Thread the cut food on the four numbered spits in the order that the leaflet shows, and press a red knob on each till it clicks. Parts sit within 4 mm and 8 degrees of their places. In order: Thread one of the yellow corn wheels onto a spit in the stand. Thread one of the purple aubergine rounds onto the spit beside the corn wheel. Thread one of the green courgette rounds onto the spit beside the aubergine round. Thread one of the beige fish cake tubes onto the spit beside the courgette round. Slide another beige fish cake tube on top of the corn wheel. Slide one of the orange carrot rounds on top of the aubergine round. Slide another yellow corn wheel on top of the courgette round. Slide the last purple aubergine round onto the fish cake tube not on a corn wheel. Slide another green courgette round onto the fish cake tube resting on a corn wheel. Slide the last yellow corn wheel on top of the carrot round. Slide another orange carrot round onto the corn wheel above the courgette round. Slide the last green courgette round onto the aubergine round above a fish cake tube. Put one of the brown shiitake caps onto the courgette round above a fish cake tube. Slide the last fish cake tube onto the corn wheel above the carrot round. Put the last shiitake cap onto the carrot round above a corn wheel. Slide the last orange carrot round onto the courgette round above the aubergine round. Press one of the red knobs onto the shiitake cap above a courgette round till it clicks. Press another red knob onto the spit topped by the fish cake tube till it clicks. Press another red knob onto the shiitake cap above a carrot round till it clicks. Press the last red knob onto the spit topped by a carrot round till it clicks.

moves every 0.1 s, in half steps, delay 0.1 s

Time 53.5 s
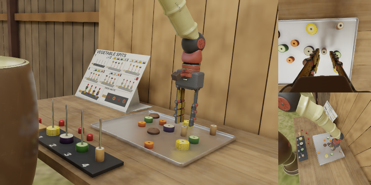C512 R546575494500600500573500432039e481433454

hold
hold
R499496501
R499496501
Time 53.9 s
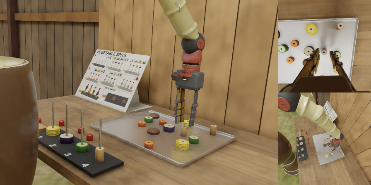C512 R546575494500600500573500432039e481433454

hold
R497496500
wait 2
R496512502
R496530502499502499500
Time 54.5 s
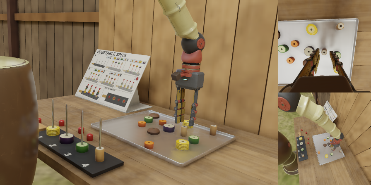C512 R546575495500600500573500432039e481433454

R496538502
R497530500
R497514500501500499500
hold
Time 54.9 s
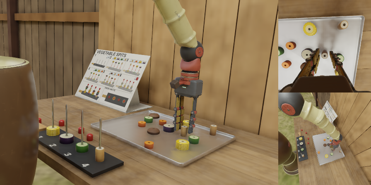C512 R546583495500600499572499431039e482439456

hold
hold
hold
R499498499500500500477
